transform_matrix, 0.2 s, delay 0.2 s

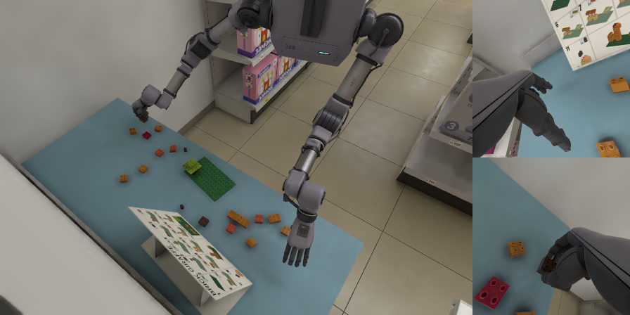R 214 -767 55, -1 -3 -100, -21 -98 3, 26, tips 15 26 124, 22 66 125, 5 67 125, -12 41 57, -28 40 51. L 621 139 103, 0 0 -100, -100 0 0, 96, tips 15 12 123, 26 -105 124, 5 -106 125, -16 -106 122, -40 -102 103. Base. Camera 1046 139 1121, -56 -26 -79, -38 93 -4
right matrix: 0.978 -0.208 -0.007 0.214 -0.208 -0.978 -0.031 -0.767 0.000 0.031 -1.000 0.055; gripper: 0.026; thumb: 0.015 0.026 0.124; index: 0.022 0.066 0.125; middle: 0.005 0.067 0.125; ring: -0.012 0.041 0.057; little: -0.028 0.040 0.051
left matrix: 0.000 -1.000 0.000 0.621 -1.000 0.000 -0.001 0.139 0.001 0.000 -1.000 0.103; gripper: 0.096; thumb: 0.015 0.012 0.123; index: 0.026 -0.105 0.124; middle: 0.005 -0.106 0.125; ring: -0.016 -0.106 0.122; little: -0.040 -0.102 0.103
base: 0.000 0.000 0.000

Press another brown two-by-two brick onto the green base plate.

right matrix: 0.978 -0.208 -0.007 0.214 -0.208 -0.978 -0.027 -0.767 -0.001 0.028 -1.000 0.060; gripper: 0.010; thumb: 0.018 0.052 0.116; index: 0.021 0.052 0.121; middle: 0.005 0.054 0.120; ring: -0.012 0.042 0.056; little: -0.027 0.040 0.051
left matrix: 0.000 -1.000 0.000 0.621 -1.000 0.000 0.000 0.140 0.000 0.000 -1.000 0.103
